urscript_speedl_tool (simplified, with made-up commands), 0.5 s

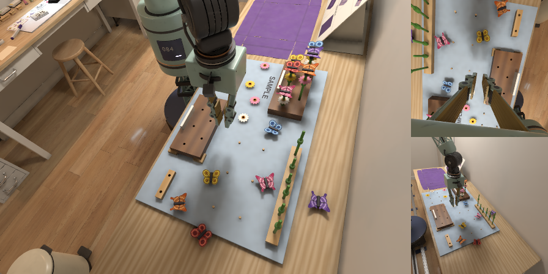R -30 562 424, -1 100 1, -92 -2 40, 19. Base. Camera 1531, -13 83 54, 99 15 0

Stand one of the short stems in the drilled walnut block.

speedl(in_tool([0.042, -0.264, -0.028, 0.00, 0.00, 0.00]), a=5)
rq_move(227)
set_base([0.000, 0.000, 0.000])
